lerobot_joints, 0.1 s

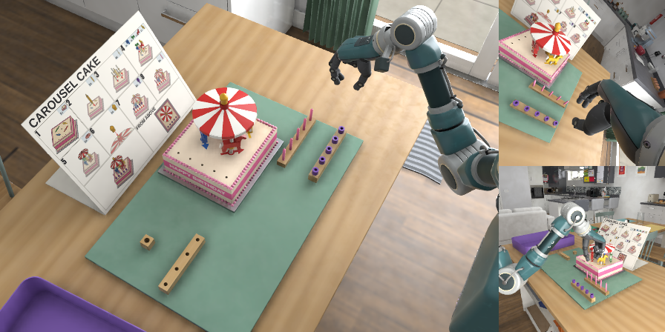R joints 16 28 29 111 35 -102 -13, 477 -408 232, -1 0 -100, 100 0 -1, 29, tips 15 25 125, 24 70 126, 6 68 125, -10 40 66, -21 39 60. Torso joints 785. Base. Camera 225 450 1143, 29 -48 -82, -86 -52 0
{"j1.pos": 15.9, "j2.pos": 28.2, "j3.pos": 28.9, "j4.pos": 111.3, "j5.pos": 34.6, "j6.pos": -102.0, "j7.pos": -13.5, "grip.pos": 31, "thumb_x.pos": 15.1, "thumb_y.pos": 24.6, "thumb_z.pos": 124.7, "index_x.pos": 23.5, "index_y.pos": 70.0, "index_z.pos": 125.9, "middle_x.pos": 6.3, "middle_y.pos": 68.0, "middle_z.pos": 124.8, "ring_x.pos": -9.6, "ring_y.pos": 40.3, "ring_z.pos": 65.8, "little_x.pos": -21.1, "little_y.pos": 39.2, "little_z.pos": 59.7, "t1.pos": 785.1, "forward.pos": 0.0, "left.pos": 0.0, "turn_left.pos": 0.0}

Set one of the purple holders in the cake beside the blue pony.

{"j1.pos": 15.9, "j2.pos": 28.2, "j3.pos": 28.9, "j4.pos": 111.3, "j5.pos": 34.5, "j6.pos": -102.1, "j7.pos": -13.4, "grip.pos": 55, "thumb_x.pos": 14.6, "thumb_y.pos": -2.4, "thumb_z.pos": 125.2, "index_x.pos": 19.0, "index_y.pos": 97.5, "index_z.pos": 126.5, "middle_x.pos": 5.7, "middle_y.pos": 46.0, "middle_z.pos": 94.0, "ring_x.pos": -9.7, "ring_y.pos": 40.5, "ring_z.pos": 65.7, "little_x.pos": -20.9, "little_y.pos": 39.1, "little_z.pos": 59.7, "t1.pos": 785.1, "forward.pos": -0.1, "left.pos": 0.1, "turn_left.pos": 0.0}
